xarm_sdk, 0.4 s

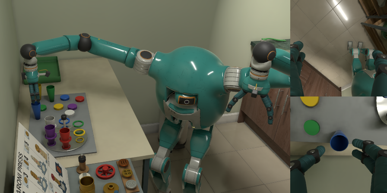R 460 -647 896, -1 1 -100, 71 70 0, 51, tips 0 -35 146, 12 33 146, -12 34 147. L 446 340 1092, 0 0 -100, 0 -100 0, 126, tips 0 75 145, 12 -74 147, -12 -74 147. Base. Camera 1511 384 1692, -80 -34 -49, -42 91 5
right.set_servo_cartesian([460.1, -646.9, 895.9, -180.0, -0.6, 134.7])
right.set_gripper_position(346)
right.move_thumb(0.0, -34.9, 145.5)
right.move_index(11.5, 33.2, 146.2)
right.move_middle(-11.5, 33.8, 146.6)
left.set_servo_cartesian([446.3, 340.4, 1092.1, -179.9, -0.1, 0.0])
left.set_gripper_position(850)
left.move_thumb(0.0, 75.1, 145.4)
left.move_index(11.5, -74.1, 146.5)
left.move_middle(-11.5, -74.1, 146.5)
base.move(0.0, 0.0, 0.0)

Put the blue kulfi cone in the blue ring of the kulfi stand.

right.set_servo_cartesian([460.0, -647.6, 892.9, -179.8, -0.5, 134.7])
right.set_gripper_position(350)
right.move_index(11.5, 33.5, 146.2)
right.move_middle(-11.5, 33.3, 146.7)
left.set_servo_cartesian([446.3, 340.6, 1092.1, -179.8, -0.1, 0.0])
base.move(0.1, 0.0, 0.0)
